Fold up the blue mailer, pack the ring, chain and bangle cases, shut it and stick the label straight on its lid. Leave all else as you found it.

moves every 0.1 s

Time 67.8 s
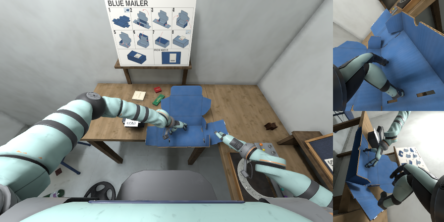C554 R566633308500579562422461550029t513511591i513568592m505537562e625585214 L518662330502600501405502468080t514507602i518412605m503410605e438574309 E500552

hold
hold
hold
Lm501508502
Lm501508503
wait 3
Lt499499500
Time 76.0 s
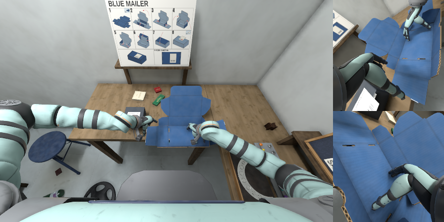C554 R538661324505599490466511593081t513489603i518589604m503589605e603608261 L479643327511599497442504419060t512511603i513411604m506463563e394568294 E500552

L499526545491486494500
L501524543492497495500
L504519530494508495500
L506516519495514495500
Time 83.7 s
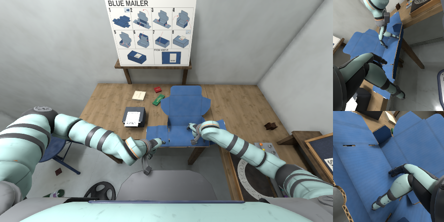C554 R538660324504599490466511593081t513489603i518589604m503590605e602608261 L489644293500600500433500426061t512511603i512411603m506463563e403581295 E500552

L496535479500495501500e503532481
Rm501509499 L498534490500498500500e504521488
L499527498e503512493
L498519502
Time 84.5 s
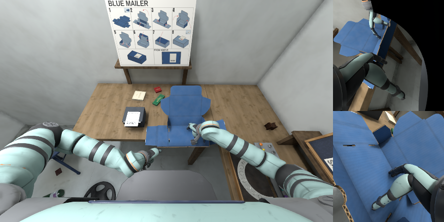C554 R538660324504599490466511593081t513489603i518589604m503590605e602608261 L485659292500600500437500423061t512511603i512411603m506463563e402588289 E500552

L493493525499507500500e497472516
Rm502508498 L498494527499511500500
L501495528500514500500
L505495526500516500500
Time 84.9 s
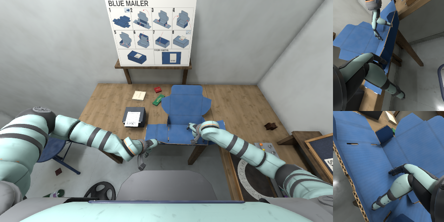C554 R538661324504599490466511593081t513489603i518589604m504596603e602608261 L484657303500600500425500434060t512511603i512412604m506463563e402576296 E500552

R501505499m501500501 L510495524500517500500i500499500
Rm501498502 L515496522500519500500i501498499
Rm501497502 L518497519500519500500
Rm501495503 L523499512500517500500i501497499
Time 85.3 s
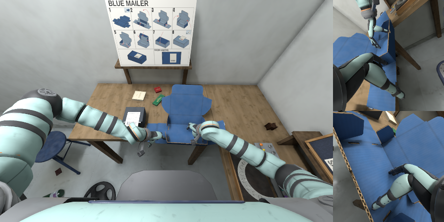C554 R538661324505599490466511593081t513489603i518589604m504597603e603608261 L489656312500600500410500457059t512511603i513415605m506463563e411566305 E500552

Rm501494503 L525500505500515500500i500494498
Rm501493503 L524502497499514500500i500493497
Rm501492503 L522503490499512500500i500494497
Rm500491503 L516503488500508500500i501496498
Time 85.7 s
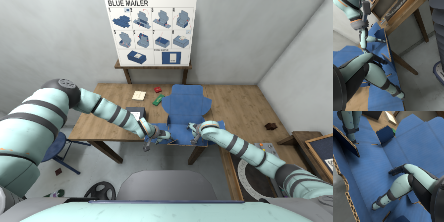C554 R538661324504599490466511593081t513490603i518589604m504596604e602608261 L500658311500600499403500477060t512511603i513412604m506463563e425563310 E500552

Rm500490503 L510503489500504500500
Rm500489503
Rm500488503 L500500498i501495498
Rm500487503 L495498503500498500500
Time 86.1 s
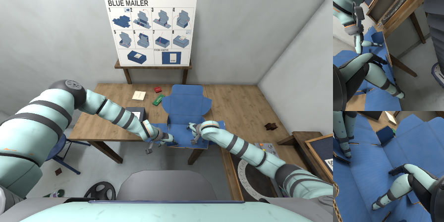C554 R538661324504599490466511593081t513489603i518589604m504595604e603608261 L502659309500600499402500481060t512511603i512411604m506463563e427564310 E500552

Rm500486503 L491494508500496500500
Rm500485503 L488487510500494500500e489487500
Rm500484503 L487479509500493500500
Rm500484504 L492472505i500499500
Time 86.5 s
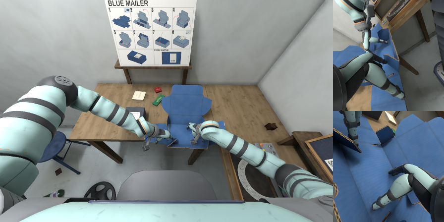C554 R538661324504599490465511593081t513489603i518589604m504594604e603608260 L497653312500600499404500472061t512511603i513410603m506463563e422559310 E500552

Rm500483504 L498470501i500501500
Rm500482504 L500474500
L501481499
Rm501481503 L501489500
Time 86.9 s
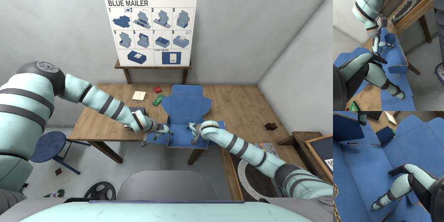C554 R538661324504599490465511593081t513489603i518589604m503594605e603608261 L497643313500600500404500472061t512511603i513411603m506463563e420549310 E500552

Rm501480503
Rm501479502
L500499499
Rm500480502
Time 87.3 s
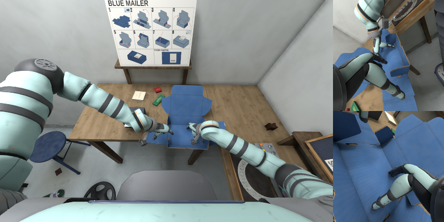C554 R538661324504599490465511593081t513489603i518589604m504588605e603608260 L497642313500600499404500472061t512511603i513411603m506463563e421548310 E500552

hold
Rm500487502 L501499499
Rm500491502
Rm500493502
Rm500495502
Rm500497502
Rm500498502
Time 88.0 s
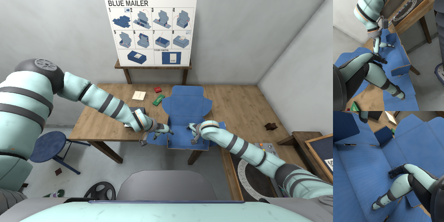C554 R538660324504599490465511593081t513489603i518589604m504582606e603608261 L497642313500600499404500472061t512511603i513411603m506463563e421548311 E500552

Rm500499501 L500499499
Rm500501501
Rm499502501
Rm499503501
Rm499504501
Rm499505501
Rm499506501
Rm500507501
Rm500509501
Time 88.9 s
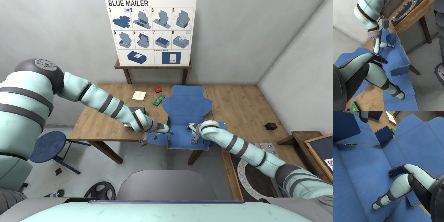C554 R538661324504599490465511593081t513489603i518589604m504584606e603608261 L497642313500600499404500472061t512511603i513411603m506463563e421548311 E500552

Rm500510500
Rm499510500
Rm499511499
Rm499512499
Rm499513499
Rm499514498
L500499501
Rm499515498
Rm499515498
Rm499516497
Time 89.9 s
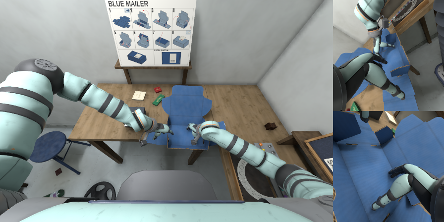C554 R538661324504599490465511593081t513489603i518589604m503586606e603608261 L497642313500600499404500472061t512511603i513411603m506463563e420548311 E500552

Rm499517497
hold
Rm500514497
Rm500510498
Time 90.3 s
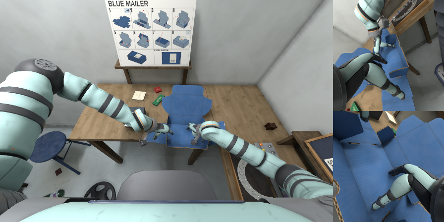C554 R538661324504599490466511593081t513489603i518589604m503595604e602608261 L497642313500600499404500472061t512511603i513411603m506463563e420548311 E500552

Rm500508498
Rm500504500
Rm500502500
Rm500500501
Rm500499501
Rm500498501
Rm500497502
Rm500496502
Rm500495502 Lt500499500i499502501
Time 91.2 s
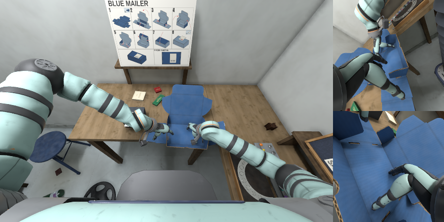C554 R538661324504599490466511593081t513489603i518589604m503596604e602608261 L497642313500600499404500472061t512511603i513411603m506463563e421548311 E500552

Rm500494502 L499499499504497499500t500494501i499511498
Rm500492502 L497499497510492497500t500491500i499518490
Rm500492503 L494500495516487495500t500488495i500516487e468543483
Rm500491503 L492500495521483493500t500487488i501509489
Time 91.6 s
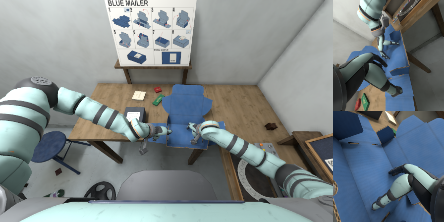C554 R538660324504599490465511593081t513489603i518589604m503595604e603608261 L495642312504598517409511459039t513499602i512430594m506463563e412559306 E500552

Rm500490503 L493500495523481492500t500489488
Rm500489503 L492501495523480492500t500493495i500502499m500500499
Rm500488503 L491503495522479491500t500491501i501510498m500500497
Rm500487503 L489506495521478490500t500499498i500500501m499500500e495557458
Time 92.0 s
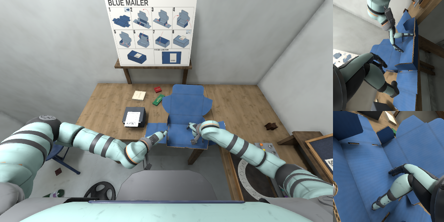C554 R538660324504599490465511593081t513489603i518589604m503594604e603608261 L491642312505587549428537441025t513488595i514437590m506463561e403584292 E500552

L485512495516476488500t500496498i500504499m500500499e497549456
Rm501486503 L480517496510475485500t500502496i499495501m500500501e497542454
Rm501485503 L477525498505476484500t500502498e499535457
Rm501484503 L478535499502478484500e503529462
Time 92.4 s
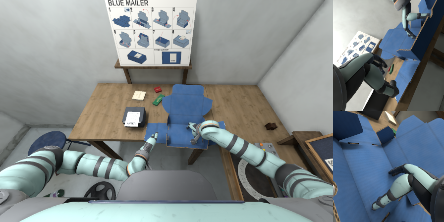C554 R538660324504599490465511593081t513490603i518589604m503594604e603608261 L482652311503580561463557427027t513488591i513433591m505463562e402602273 E500552

L484538500501484488500e508522472
Rm501483503 L493535502500493495500e511514486
Rm501482503 L500525508500498499500e511507499
Rm501481503 L502511515e508501508
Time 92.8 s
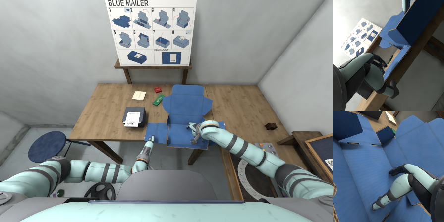C554 R538661324504599490465511593081t513490603i518589604m503592604e603608261 L479665314503579562476560424029t513489591i513432591m505463562e406610266 E500552

L501501519500501501500
Rm500483503 L502495518500502502500
Rm500484503 L503488513500505504500
L503482504500508506500
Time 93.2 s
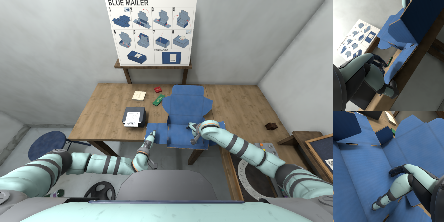C554 R538660324504599490465511593081t513489603i518589604m504589605e603608261 L480662321503579561469559425029t513489591i513432591m505463562e407607272 E500552

L504480500500509507500
L506482500500509507500e495484517
L509481501500511509500
L514476501500515511500
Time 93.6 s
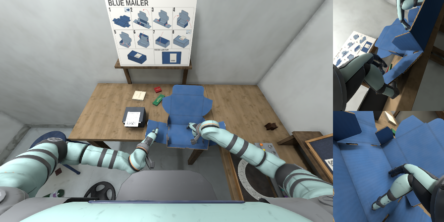C554 R538660324504599490465511593081t513489603i518589604m503589606e603608261 L483654321502579561450554432029t513490591i513432591m505463562e404599279 E500552

L518474501501517513500
Rm500485502 L522476499501517513500e507473530
L525479498500517513500
L527482497500517514500
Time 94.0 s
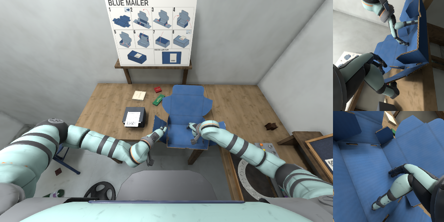C554 R538660324504599490465511593081t513489603i518589604m503589606e603608261 L493645321502579561425542449029t513490591i513432591m505463562e407588291 E500552

Rm501486502 L528485495500517514500
L530488494500518513500e525475527
L527492495500515511500e526477523
Rm500488502 L520495497500511509500t500499500
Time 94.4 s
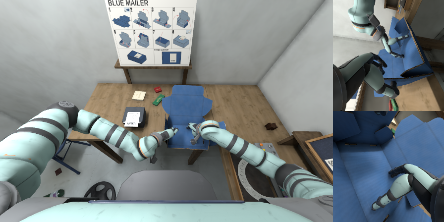C554 R538660324504599490465511593081t513489603i518589604m504587606e603608261 L504641319502579562408527470029t513490591i513432591m505463562e417579302 E500552

L507498498500504503500
Rm500489502 L492500498499495496500
Rm500490502 L480500494499489491500t500499499
L471500487499485488500t500499499e471523475
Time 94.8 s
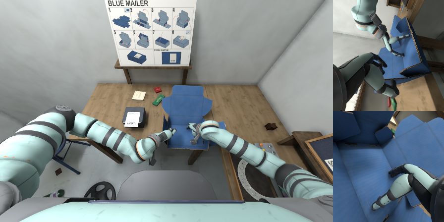C554 R538660324504599490465511593081t513489603i518589604m504587605e603608261 L499641317503579561414532462028t513489591i513432591m505463562e414581299 E500552

Rm500491502 L473494482500486490500
Rm500491502 L481484480500491493500
Rm500492502 L491479484t500501500
L498479491501500500500
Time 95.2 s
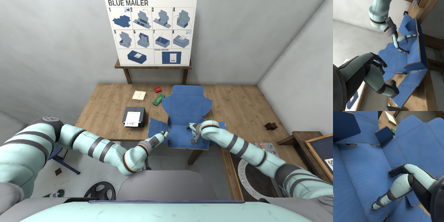C554 R538660324504599490465511593081t513489603i518589604m503588606e603608261 L492635310503579561421539452028t513488590i513432591m505463562e405586292 E500552

Rm500492502 L501485496
hold
Rm500493502
hold
Rm500494502
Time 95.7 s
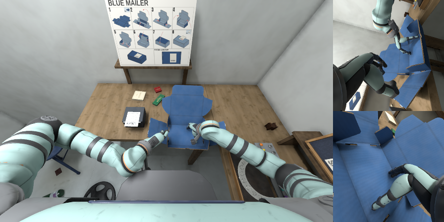C554 R538660324504599490465511593081t513489603i518589604m503588606e603608261 L492632309503579561421539453028t513489590i513432591m505463562e404585292 E500552

L503501498500498498500e504505499
L506504495500494494500e506516492
Rm500495501 L509508492499489489500e509531481
L512512489499484485500e513543471
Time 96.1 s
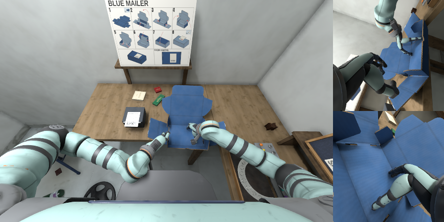C554 R538660324504599490465511593081t513489603i518589604m504588605e603608261 L495636307505579561433548443028t513489590i513432591m505463562e406592288 E500552

L514514487499482482500e517547464
Rm500496502 L514515486499481481500e520543461
L515516486500481481500e524538460
L517517487500481481500e527534459
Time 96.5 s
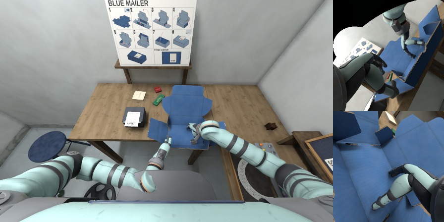C554 R538660324504599490465511593081t513489603i518589604m504589605e603608261 L502643301510578562468561428028t513489590i513432591m505463562e415611271 E500552

L520518493499485485500
L524520501498491491500
Rm500495502 L523519507499495496500
L518514508499499498500
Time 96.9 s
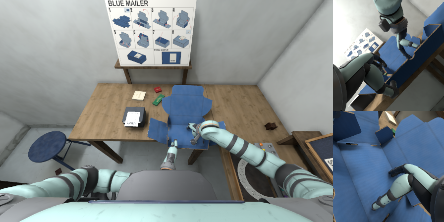C554 R538660324504599490465511593081t513489603i518589604m504589605e602608261 L512651302511577562486563424028t513489590i513432591m505463562e428620262 E500552

L511508508498500500500
Rm499496502 L505503509497500501500
L502499513495501501500e501495513
L500495518492501501500e499493517
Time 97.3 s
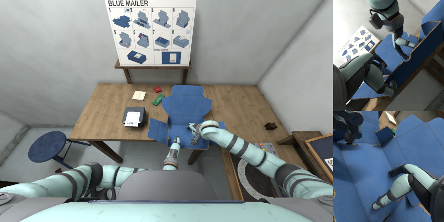C554 R538660324504599490465511593081t513489603i518589604m503590605e602608261 L514653307511581557485558420028t513489590i513432591m505463562e432619265 E500552

L500493520491500501500e499493515
L501492520492500502500
L502493518493500502500
L501495514494500501500
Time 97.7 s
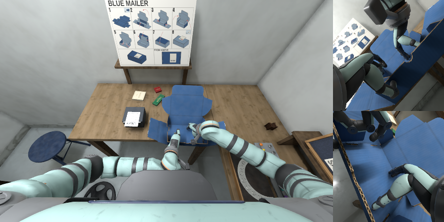C554 R538660324504599490465511593081t513489603i518589604m503589605e602608261 L514651315509588547484548414029t513490591i513432591m505463562e432617270 E500552

L501496509
L500498504
L500498498
L499497492502500499500
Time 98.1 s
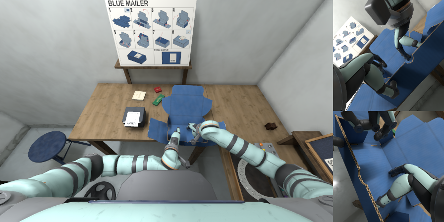C554 R538660324504599490465511593081t513489603i518589604m503589605e602608261 L514650315509588546484547413029t513490591i513432591m505463562e432616271 E500552

L497493486504500499500
Rm500497502 L494487483504500499500
L490483486503500500500e489501495
L485480493
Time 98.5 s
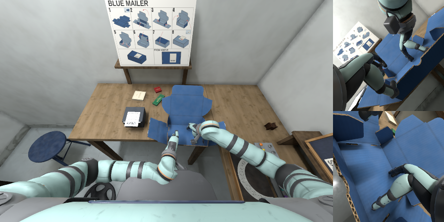C554 R538660324504599490465511593081t513489603i518589604m503590605e602608261 L511644309510586551484552416029t513489590i513432591m505463562e428617268 E500552

L485481498500500500500
L488486500
L493491500
hold
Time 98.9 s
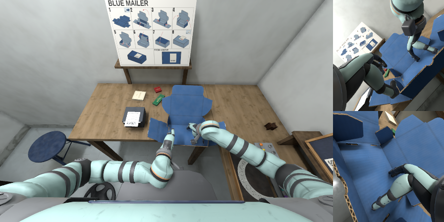C554 R538660324504599490465511593081t513489603i518589604m503589605e603608261 L506638308510586551484552416029t513489590i513432591m505463562e423617267 E500552

hold
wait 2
L500499501
L500500502
hold
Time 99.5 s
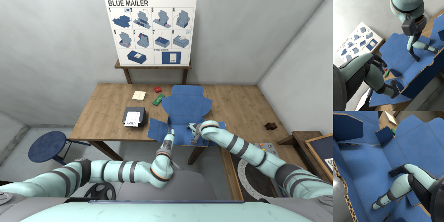C554 R538660324504599490465511593081t513489603i518589604m504589605e603608261 L506639309510586551484552416029t513489590i513432591m505463562e423617267 E500552

Rm500498502
L499499501499500500500
hold
L500499500i500499500
Lt501504504i500493502m500499505
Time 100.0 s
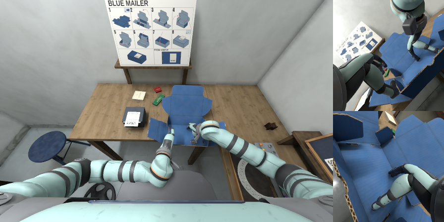C554 R538660324504599490465511593081t513489603i518589604m504590606e603608261 L506639309510586550484551416029t513489590i513432591m505463562e423616267 E500552

Rm499498501 Lt501515509i501479504m498488522
Lt501527508i503469502m498458535
Lt499534498i505467496m498439526
Lt499528490m500442508
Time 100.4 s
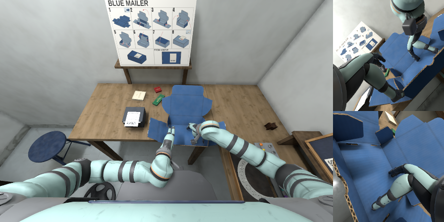C554 R538660324504599490465511593081t513489603i518589604m503590605e603608261 L506639309510586550484551416080t514514600i515401595m503429598e423617267 E500552

Lt499517489i503489495m501464495
Li501496498m500482493
Lm500492496
L500499502499500499500
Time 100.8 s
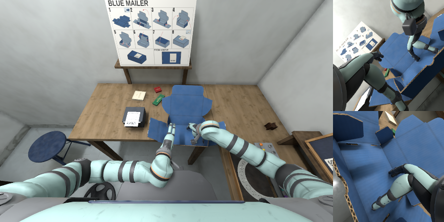C554 R538660324504599490465511593081t513489603i518589604m503590605e603608261 L506639309510586550484551416080t513531589i518390590m503391592e423617267 E500552

L498498506495501496500
L495498512489501493500
L492497519482502489500e481485516
L490496523478503485500e474478521
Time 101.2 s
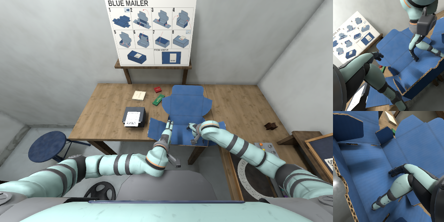C554 R538660324504599490465511593081t513489603i518589604m503590605e602608261 L505638313520591535487538408080t513531589i518390590m503390591e418613271 E500552

Rm500498502 L490495524477503484500e473475521
L490495524476503484500
L490496525476503484500
L491498525477503484500
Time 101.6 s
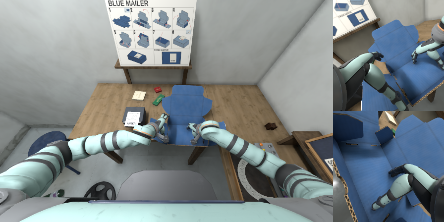C554 R538660324504599490465511593081t513489603i518589604m503589605e603608261 L501637322543590500488506401080t513531589i518390590m503390591e407601280 E500552

Rm500498501 L492501526477504484500
L494505527478503485500
L499509521487501491500
L504512513496500497500
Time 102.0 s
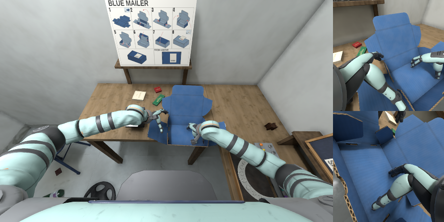C554 R538660324504599490465511593081t513489603i518589604m503589605e603608261 L500639331560576474483481403080t513531589i518390590m503390591e404592287 E500552

Rm500499501 L504508505
L502503501500500500500
Rm500500502 L500500499
hold
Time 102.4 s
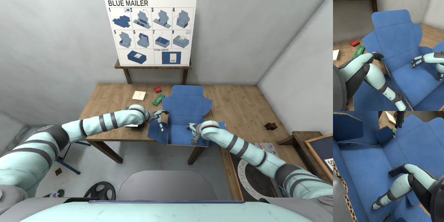C554 R538660324504599490465511593081t513489603i518589604m504589605e603608261 L501641333561575473483480404080t513531589i518390590m503390591e405592287 E500552

L500500500
L501502500
L501504500
L500507499
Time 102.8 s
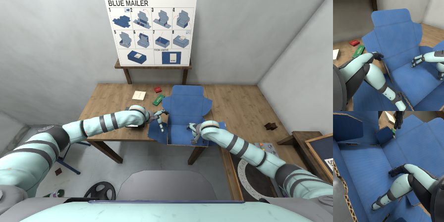C554 R538660324504599490465511593081t513489603i518589604m504589605e603608261 L501642333560575474483480404080t513531589i518390590m503390591e406593287 E500552

L500508498
L502508496
L502507494
L501505495
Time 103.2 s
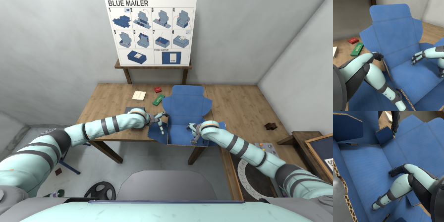C554 R538660324504599490465511593081t513489603i518589604m504589605e603608261 L501646331560575474483480404080t513531589i518390590m503390591e406596285 E500552

L502503496501499500500
L502502496502498500500
L502502494503497500500
Rm499500501 L503502491504497500500e500512488
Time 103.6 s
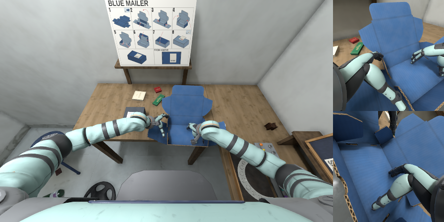C554 R538660324504599490465511593081t513489603i518589604m504589605e603608261 L502648329561576478485483403080t513531589i518389589m503390591e407599282 E500552

L503502489505496500500i499502501e501513485
L503502488504497500500e501513484
L502502488502498500500
Rm500500501 L501502488i499502502
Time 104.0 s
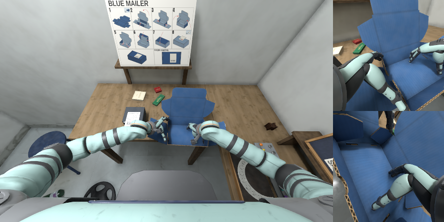C554 R538660324504599490465511593081t513489603i518589604m503590605e603608261 L503649325562577485490489401080t513531589i519389589m503390591e407604276 E500552

L500502488i498503502
Rm500500501 L500503489
L500504490
L500503492
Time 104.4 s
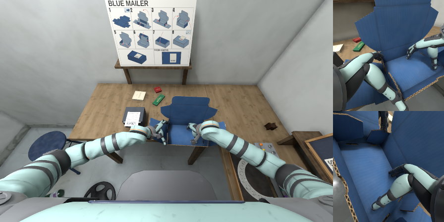C554 R538660324504599490465511593081t513489603i518589604m503590605e603608261 L503650320562577486490489401080t513531589i519390590m503389591e406607271 E500552

L500503494501500500500m501500500
L501506497506499500500
L503508499510497500500i497502501
L504508499511495499500
